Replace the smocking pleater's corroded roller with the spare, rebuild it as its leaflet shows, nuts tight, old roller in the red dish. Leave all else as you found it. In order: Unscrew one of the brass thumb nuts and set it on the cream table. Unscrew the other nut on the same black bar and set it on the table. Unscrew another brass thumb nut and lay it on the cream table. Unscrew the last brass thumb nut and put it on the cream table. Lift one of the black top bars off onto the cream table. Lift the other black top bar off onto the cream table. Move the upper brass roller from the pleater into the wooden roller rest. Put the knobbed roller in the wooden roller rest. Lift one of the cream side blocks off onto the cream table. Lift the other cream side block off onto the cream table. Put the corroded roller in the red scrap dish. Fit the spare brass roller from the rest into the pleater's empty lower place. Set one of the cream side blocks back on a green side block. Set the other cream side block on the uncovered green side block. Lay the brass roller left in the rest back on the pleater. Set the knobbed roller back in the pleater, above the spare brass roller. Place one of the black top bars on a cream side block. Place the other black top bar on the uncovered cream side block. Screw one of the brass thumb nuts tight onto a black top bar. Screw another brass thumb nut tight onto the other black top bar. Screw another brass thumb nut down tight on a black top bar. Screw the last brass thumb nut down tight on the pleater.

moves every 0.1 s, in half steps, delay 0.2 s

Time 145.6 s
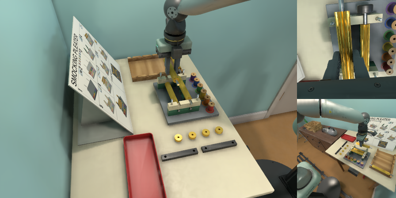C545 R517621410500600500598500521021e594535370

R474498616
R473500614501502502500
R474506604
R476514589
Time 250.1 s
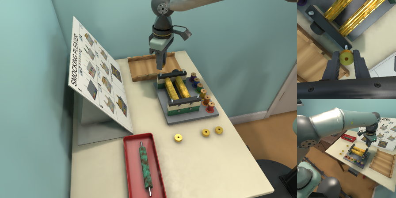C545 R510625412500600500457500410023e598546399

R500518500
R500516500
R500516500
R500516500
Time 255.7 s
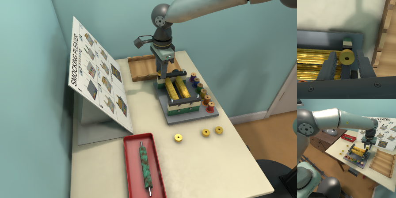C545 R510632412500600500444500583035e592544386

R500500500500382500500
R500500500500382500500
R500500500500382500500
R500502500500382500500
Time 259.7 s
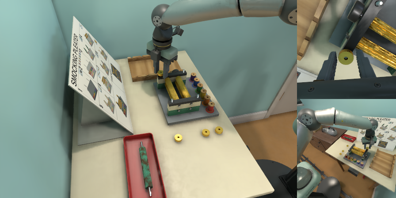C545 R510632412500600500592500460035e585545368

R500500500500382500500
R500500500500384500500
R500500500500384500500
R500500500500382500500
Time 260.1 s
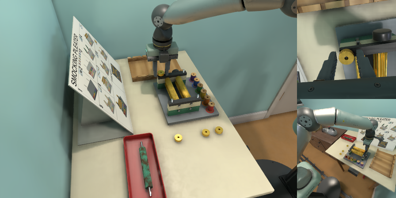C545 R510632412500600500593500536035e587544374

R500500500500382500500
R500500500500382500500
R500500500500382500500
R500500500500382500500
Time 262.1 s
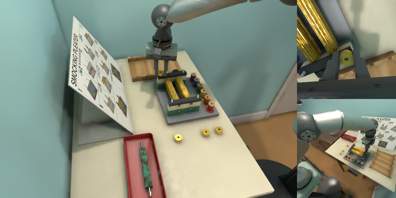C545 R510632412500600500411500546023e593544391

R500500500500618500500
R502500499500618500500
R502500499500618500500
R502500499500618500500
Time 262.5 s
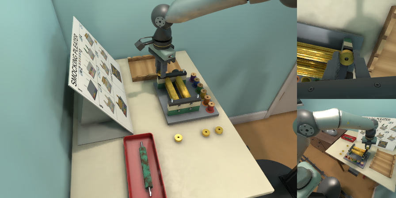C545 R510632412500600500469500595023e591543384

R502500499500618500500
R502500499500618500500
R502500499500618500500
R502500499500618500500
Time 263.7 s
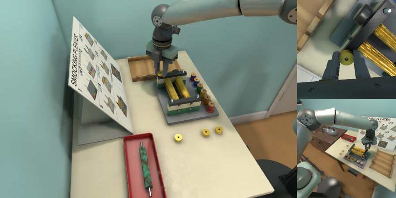C545 R511633413500600500568500427023e584546367

R499500498500610500500
R499500498500570500500
hold
hold
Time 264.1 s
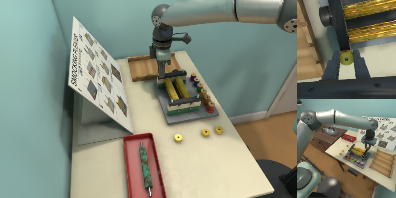C545 R511633412500600500502500400023e581549362

hold
R499500498500450500512
R499500498500400500500
R499500498500382500500
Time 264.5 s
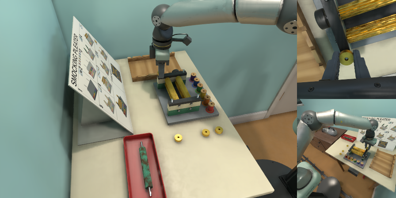C545 R511633412500600500515500401029e582548363

R501500502500382500500
R501500502500382500500
R500500500500382500500
R500500500500382500500
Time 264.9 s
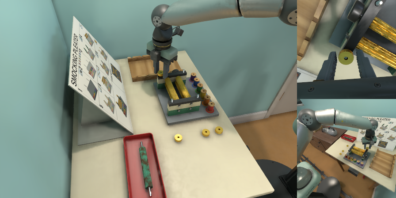C545 R510633412500600500586500450035e584546368

R500500500500382500500
R500500500500382500500
R500500500500382500500
R501500502500382500500
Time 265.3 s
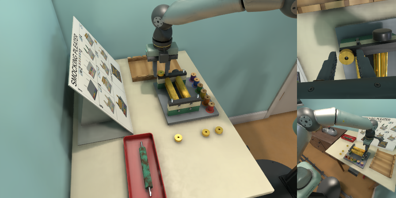C545 R510633412500600500588500547035e587544374

R500500500500382500500
R500500500500382500500
R500500500500382500500
R500500500500382500500
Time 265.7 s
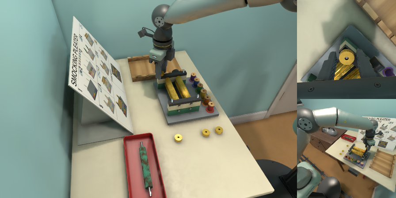C545 R510633412500600500518500598035e590543380

R500500500500384500500
R500500500500384500500
R500500500500382500500
R500500500500382500500
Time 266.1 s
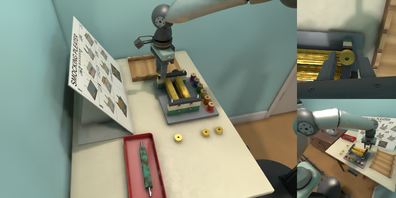C545 R510633412500600500435500576035e592543386

R500500500500382500500e511508533
R500500500500382500500
R500500500500382500500
R500500500500384500500
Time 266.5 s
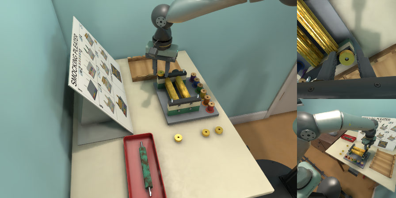C545 R510633412500600500400500507035e594545393

R501500502501400502465
R500500500501482502500
R499500498500570500500
R500500500499610498500
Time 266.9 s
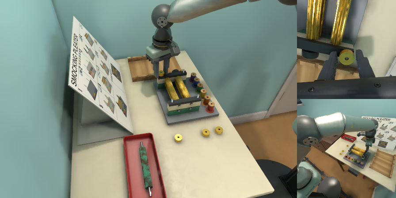C545 R510633412500600500409500459025e595546396

R500500500500618500500
R500500500500620500500
R500500500499618498500
R500500500499618498500
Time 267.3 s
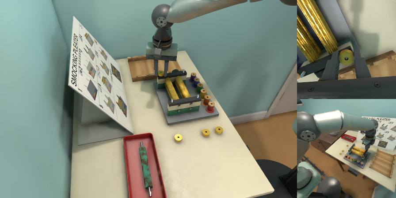C545 R510633412500600500411500546025e593544390

R500500500500618500500
R500500500500618500500
R502500499499618498500
R502500499499618498500
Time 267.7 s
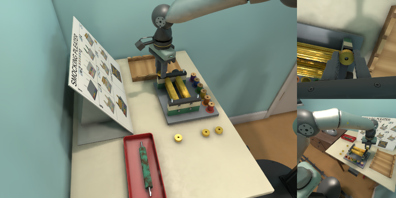C545 R510633412499600500480500598025e591543384

R502500499499618498500
R502500499499618498500
R502500499500618500500
R502500499500618500500
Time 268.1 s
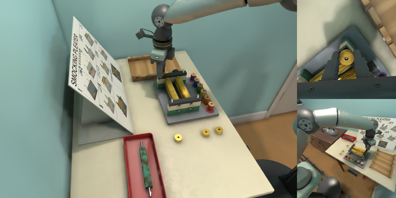C545 R510633412500600500556500583025e589543378

R502500499500618500500
R500500500500618500500
R500500500500618500500
R499500498500618500500
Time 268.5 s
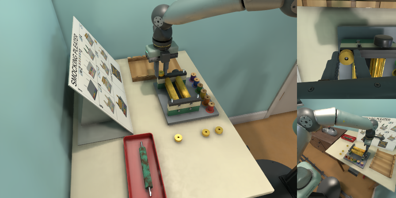C545 R510633412500600500600500497025e586545372

R499500498500618500500
R499500498500618500500
R500500500500618500500
R500500500500616500500
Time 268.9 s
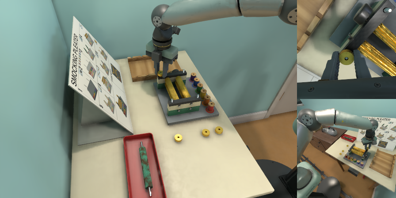C545 R510633412500600500568500427025e583547366

R500500500500608500500
R499500498500568500500
R499500498500524500500
hold
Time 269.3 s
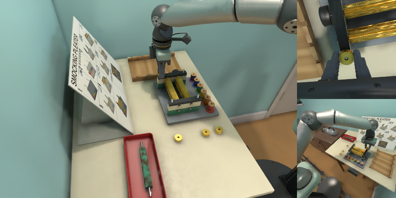C545 R510633412500600500501500400025e581549362

hold
R500500500500450500510
R500500500500400500500
R500500500500382500500
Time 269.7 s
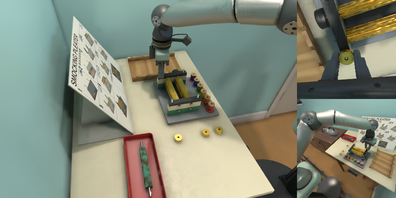C545 R510633412500600500515500401025e582548363

R500500500500382500500
R500500500500382500500
R500500500500382500500
R501500502500382500500
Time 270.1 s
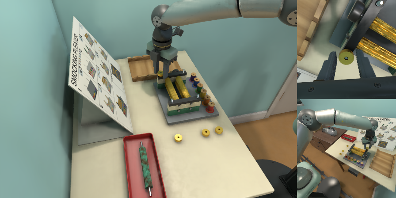C545 R510633412500600500592500460035e584546368

R500500500500382500500
R500500500500382500500
R500500500500382500500
R500500500500382500500
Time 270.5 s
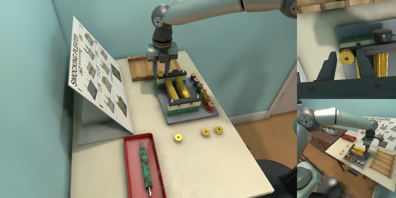C545 R510633412500600500588500547035e587544374

R500500500500384500500
R500500500500382500500e513498534
R500500500500382500500
R500500500500382500500
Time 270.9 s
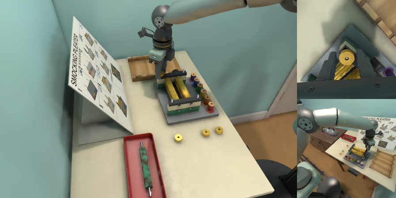C545 R510633412500600500518500598035e590543380

R500500500500382500500
R501500502500384500500
R500500500500384500500
R500500500500382500500
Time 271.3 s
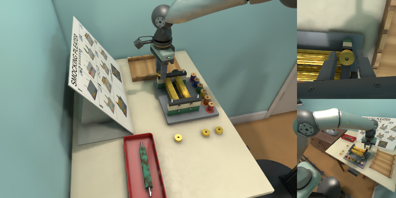C545 R510633412500600500444500583035e592544387

R500500500500382500500
R500500500500382500500
R500500500500382500500
R500500500500382500500
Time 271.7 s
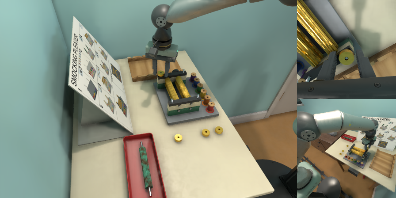C545 R510633412500600500400500496035e594545393

R500500500501382502500
R500500500501382502500
R502500499500392500500
R500502500500432500500
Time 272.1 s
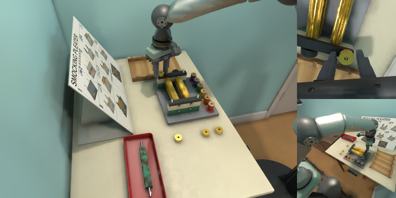C545 R510633412500600500432500426035e596547398

hold
hold
hold
R500500500500500500465
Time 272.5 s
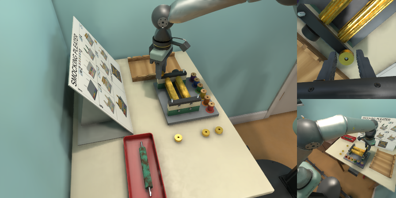C545 R510633412500600500457500410035e596548400

hold
hold
hold
R500500500500528500500
R500500500500574500500
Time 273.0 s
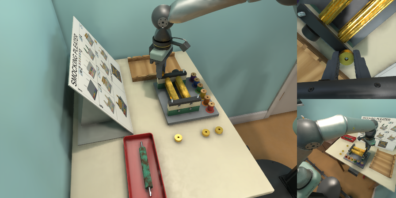C545 R510633412500600500457500410024e596548400

R499500498500606500500
R500500500500616500500
R500500500500618500500
R500500500500618500500
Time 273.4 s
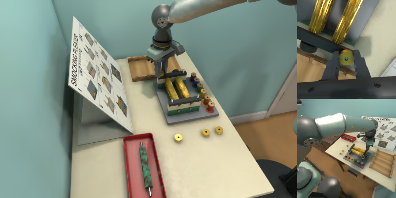C545 R510633412500600500409500459024e595546395

R500500500500618500500
R500500500500618500500e493496481
R500500500500618500500
R500500500500618500500
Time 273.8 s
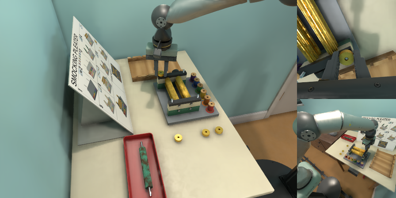C545 R510633412500600500406500535024e593544390

R500500500500618500500
R500500500500618500500
R502500499500618500500
R502500499500618500500
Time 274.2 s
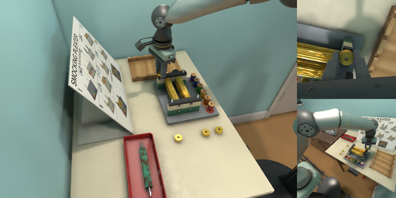C545 R510633412500600500469500595024e591544384

R502500499500618500500
R502500499499618498500
R502500499499618498500
R502500499500618500500
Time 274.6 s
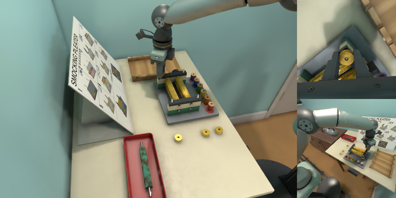C545 R510633412500600500556500583024e588544378

R502500499500618500500
R501500497500618500500
R501500497500618500500
R499500498500618500500
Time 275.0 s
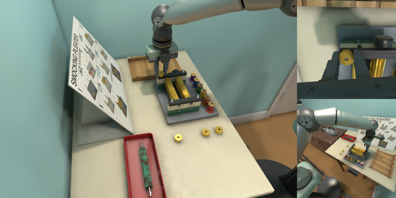C545 R510633412500600500600500498024e586545372

R499500498500602500500
R501500502500470500500
hold
hold
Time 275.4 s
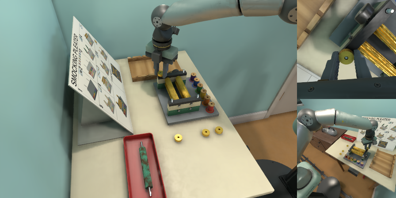C545 R510633412500600500583500444025e585546369

hold
hold
R500500500500530500500
R500498500500560500500
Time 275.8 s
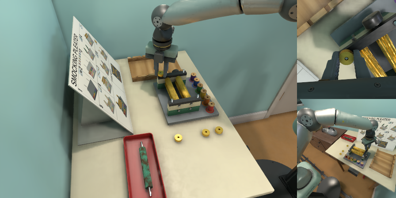C545 R510633412500600500595500468024e585545370

R500498500500572500500
R501498502500574500500
R500500500500572500500
R500500500500566500500
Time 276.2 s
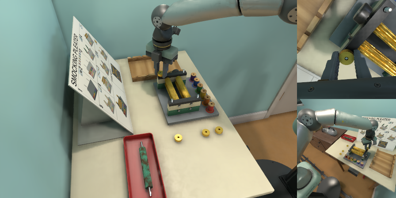C545 R510633412500600500574500433025e584546367

R500500500500540500500
R500500500502516499500
hold
hold
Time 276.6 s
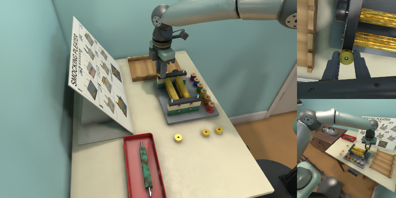C545 R510633412500600500545500410024e583547365

R500500500500504500512
hold
hold
hold
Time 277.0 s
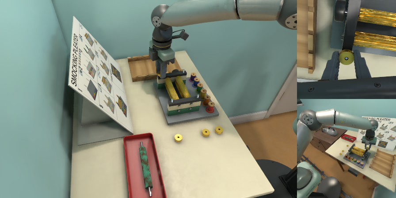C545 R510633412500600500543500410035e583547365

R500496500
R502482499
R503464498500494500500
R512454488500464500500
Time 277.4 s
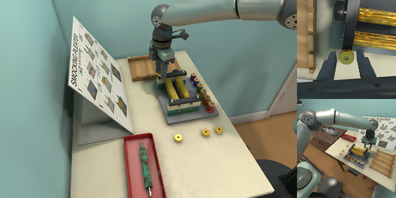C545 R510631412500600500543500410035e583547365

R522454475500432500500
R542470454500414500500
R557490436500408500500
R565498426500406500500
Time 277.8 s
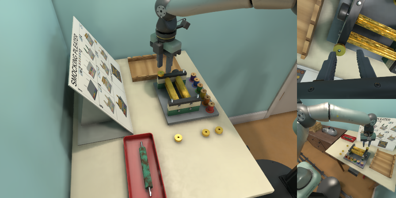C545 R517623405500600500583500444035e591537363

R568500427500406500500
R567500425499406498500
R565500426501406497500
R566500428502406499500
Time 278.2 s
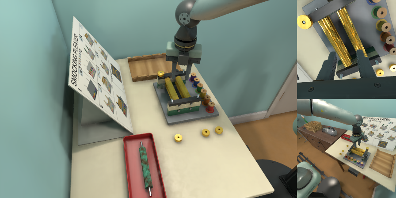C545 R530623390499600500600501503035e606524358

R566502428500406500500
R563510430499406498500
R561520434499406498500
R555534439499406498500
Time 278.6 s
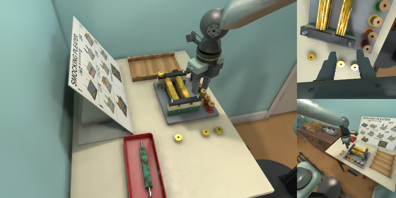C545 R545624375499600501573500568035e619516356

R550546447499408498500
R542558454500412500500
R536562462500420500500
R525550471500440500500
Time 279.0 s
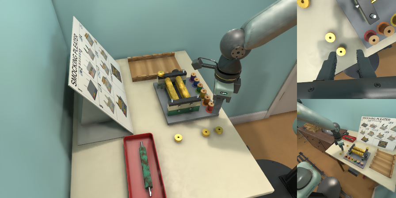C545 R556633362499600500511500599035e623514356

R515532482500460500500
R509514492500480500500
hold
hold
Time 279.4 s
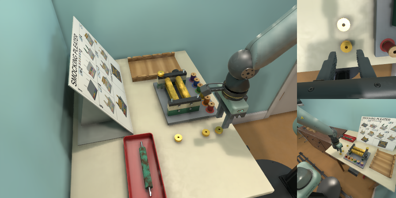C545 R560641358499600500478500598035e621515356

R498500501
R498504501
R500518500
R500534500
R498546501
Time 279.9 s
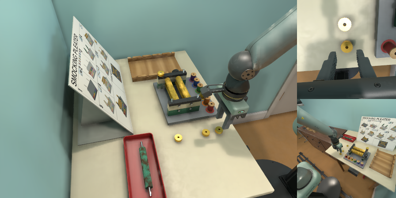C545 R560642358499600500478500598035e620516356

R499548503
R501536502
R500524500499500498496
hold
